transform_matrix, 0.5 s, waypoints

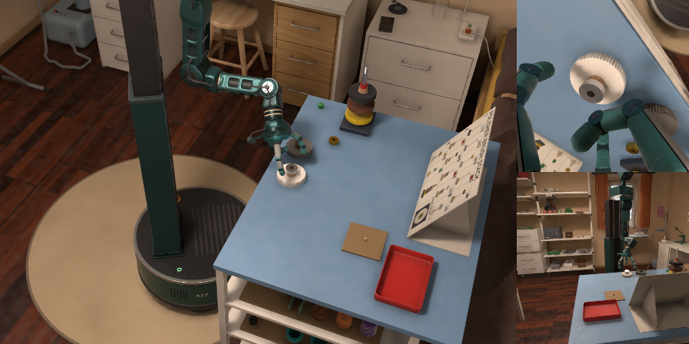R 313 -219 73, 21 -20 -96, 24 96 -14, 95, tips 0 -71 152, -19 -11 99, -65 37 153. Base. Camera 2 -1736 1545, 10 70 -70, 99 -14 1
matrix: -0.948 0.238 0.212 0.313 0.197 0.960 -0.197 -0.219 -0.251 -0.145 -0.957 0.073; gripper: 0.095; thumb: 0.000 -0.071 0.152; index: -0.019 -0.011 0.099; middle: -0.065 0.037 0.153
base: 0.000 0.000 0.000

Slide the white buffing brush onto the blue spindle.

matrix: -0.948 0.237 0.212 0.314 0.196 0.960 -0.198 -0.220 -0.250 -0.146 -0.957 0.012; gripper: 0.094; index: -0.019 -0.011 0.100; middle: -0.064 0.038 0.153
